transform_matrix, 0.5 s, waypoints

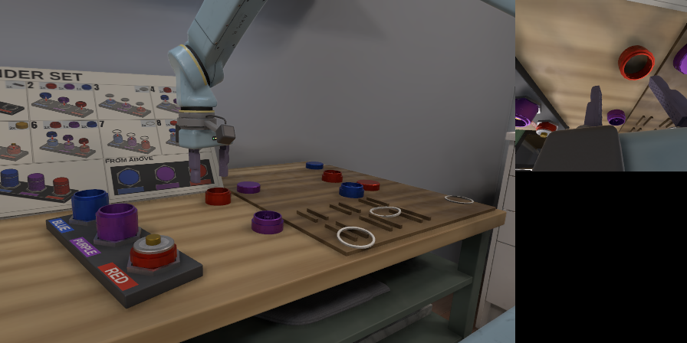R 641 208 64, 0 0 -100, 35 -94 0, 62. Base. Camera 73 430 206, 83 -51 -21, -52 -85 2
matrix: 0.936 0.351 -0.004 0.641 0.351 -0.936 0.001 0.208 -0.004 -0.002 -1.000 0.064; gripper: 0.062
base: 0.000 0.000 0.000

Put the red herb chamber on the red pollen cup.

matrix: 0.672 0.740 -0.005 0.649 0.740 -0.672 0.005 0.170 0.000 -0.007 -1.000 0.058; gripper: 0.063
